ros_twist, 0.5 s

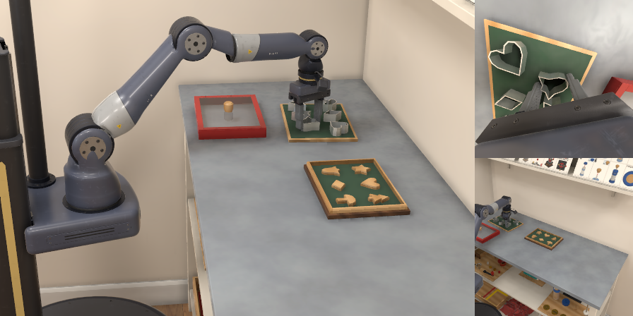R 666 -32 30, 0 0 -100, -97 -23 0, 52. Base. Camera -252 -1839 856, 33 84 -42, 93 -36 1

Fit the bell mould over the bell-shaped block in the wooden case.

twist: {linear: {x: -0.013, y: -0.051, z: 0.095}, angular: {x: -0.01, y: 0.00, z: -0.09}}
gripper: {position: 0.042}
cmd_vel: {linear: {x: 0.000, y: 0.000}, angular: {z: 0.000}}
